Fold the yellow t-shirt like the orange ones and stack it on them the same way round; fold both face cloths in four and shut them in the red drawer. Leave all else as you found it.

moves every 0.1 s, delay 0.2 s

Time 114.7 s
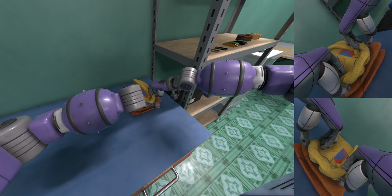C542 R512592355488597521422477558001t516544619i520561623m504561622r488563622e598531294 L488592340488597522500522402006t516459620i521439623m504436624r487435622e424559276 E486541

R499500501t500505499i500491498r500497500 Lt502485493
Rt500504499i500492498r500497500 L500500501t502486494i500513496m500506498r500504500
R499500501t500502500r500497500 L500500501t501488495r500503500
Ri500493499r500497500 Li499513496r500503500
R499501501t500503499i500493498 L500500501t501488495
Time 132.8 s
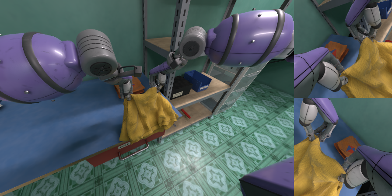C542 R512570341503600494425506566000t518546622i523560626m505552624r488550622e595513293 L481570327502600495493495400000t517455622i520439626m502444625r487449622e411531272 E486541

R492513517 L492513517
R492513517 L492513517
R493513517 L492513517
R492513517 L492513517
R492513517e488511509 L493513517
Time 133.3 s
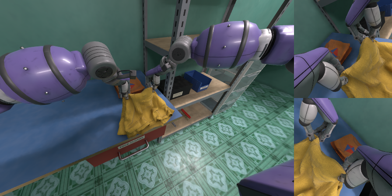C542 R508578351503600494425506566000t518546622i523560626m505552624r488550622e588515298 L477578337502600495493495400000t517455622i520439626m502444625r487449622e411535273 E486541

R493513517e487510509 L493514516
R493513517e487509508 L493513516
R492513517 L492513517
R492514516 L492514516
R492513516 L493514516
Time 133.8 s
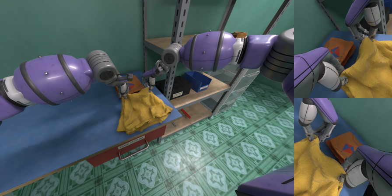C542 R504584359503600494425506566000t518546622i523560626m505552624r488550622e580520303 L473584345502600495493495400000t517455622i520439626m502444625r487449622e413539274 E486541

R493514516 L493514516e505502503
R493515516 L493514516e506503503
R494514514 L493513514
R495511512 L494512512
R496509509 L496509509
